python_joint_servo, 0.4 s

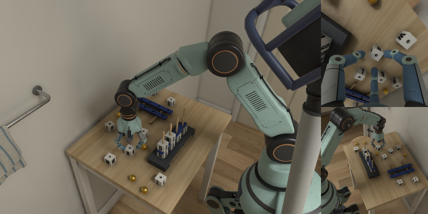R joints -14 24 94 -3 51 16, 487 122 62, 0 0 -100, 100 0 0, 50, tips 0 -33 146, 28 16 147, -28 16 147. Torso joints 152. Base. Camera 100 727 880, 30 -69 -66, -91 -42 3
arm.servo_j([-0.240, 0.420, 1.642, -0.055, 0.889, 0.274])
arm.gripper.move(0.050)
arm.move_thumb(0.000, -0.033, 0.146)
arm.move_index(0.028, 0.016, 0.147)
arm.move_middle(-0.028, 0.016, 0.147)
torso.move(0.152)
base.move(0.000, 0.000, 0.000)

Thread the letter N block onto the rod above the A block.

arm.servo_j([-0.243, 0.442, 1.635, -0.065, 0.869, 0.281])
arm.move_index(0.029, 0.016, 0.147)
